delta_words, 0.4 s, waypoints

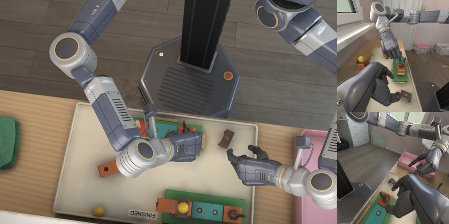R 48 877 201, 0 91 40, 100 0 0, 25, tips 15 19 124, 15 74 126, 6 44 74, -10 40 66, -21 39 59. L 201 863 153, -11 80 58, 98 0 18, 25, tips 15 -19 124, 15 -75 126, 6 -43 74, -10 -40 66, -21 -39 60. Base. Camera 1053, 0 96 29, 100 0 0

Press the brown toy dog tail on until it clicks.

R right 14 down 10 near 6 tipnear 1 ccw 7 open 1t500501500i500500500m500500499r500500499l500500500 L right 0 open 1t500500500i500500500m500500500r500500500l500500500 B500500500
